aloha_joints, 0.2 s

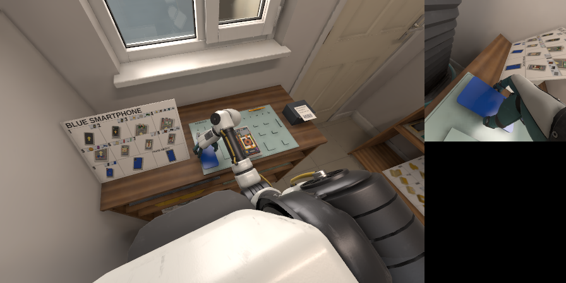R joints 11 5 100 43 -103 -73, 404 -155 37, 0 0 -100, 9 100 0, 71, tips 15 7 126, 23 93 128, 6 92 125, -10 40 64, -21 39 58. Torso joints 380. Base. Camera 64 -31 708, 49 -21 -85, -39 -92 1
[0.191, 0.089, 1.753, 0.749, -1.791, -1.269, 0.74, 0.015, 0.007, 0.126, 0.023, 0.093, 0.128, 0.006, 0.092, 0.125, -0.010, 0.040, 0.064, -0.021, 0.039, 0.058, 0.380, 0.000, 0.000, 0.000]

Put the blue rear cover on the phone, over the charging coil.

[0.190, 0.094, 1.732, 0.759, -1.771, -1.283, 0.90, 0.015, -0.006, 0.124, 0.023, 0.096, 0.126, 0.006, 0.099, 0.124, -0.010, 0.040, 0.067, -0.021, 0.039, 0.059, 0.380, 0.000, 0.000, 0.000]
